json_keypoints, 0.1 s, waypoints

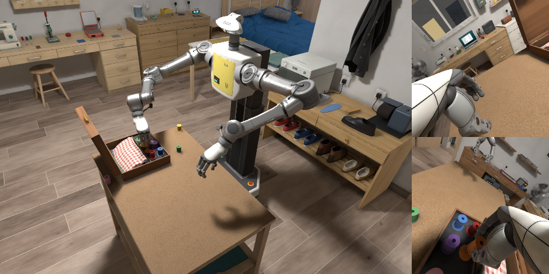R 679 57 119, 0 1 -100, 17 99 1, 22, tips 15 30 134, 25 68 136, 7 70 135, -11 63 131. L 564 498 193, 9 -6 -99, -99 -9 -9, 50, tips 13 -18 134, 25 -83 136, 7 -83 135, -11 -84 131. Base. Camera 1090 1250 1054, -46 -67 -59, -83 55 2
{"right": {"points": [678.9, 56.0, 238.7, 675.6, 35.8, 118.6, 682.6, 77.5, 118.9], "thumb": [15.3, 30.4, 134.0], "index": [24.8, 68.0, 135.5], "middle": [6.6, 69.8, 135.4], "ring": [-11.0, 62.7, 131.0]}, "left": {"points": [553.0, 505.5, 312.0, 529.5, 494.8, 189.8, 598.5, 501.3, 195.7], "thumb": [13.2, -17.6, 134.1], "index": [24.7, -83.5, 135.6], "middle": [6.6, -83.3, 135.5], "ring": [-11.3, -84.3, 131.4]}, "base": [0.0, 0.0, 0.000]}

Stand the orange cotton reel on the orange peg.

{"right": {"points": [677.5, 56.0, 227.6, 674.7, 42.6, 107.5, 679.5, 70.0, 107.6], "thumb": [16.2, 45.3, 130.2], "index": [24.0, 59.9, 132.9], "middle": [6.5, 65.4, 134.4], "ring": [-11.0, 63.2, 130.9]}, "left": {"points": [553.0, 505.5, 312.3, 529.8, 494.7, 190.1, 598.2, 501.2, 196.0], "thumb": [12.8, -17.5, 134.0], "index": [25.5, -83.3, 135.4], "middle": [6.5, -83.8, 135.9]}, "base": [-0.5, -0.1, 0.000]}
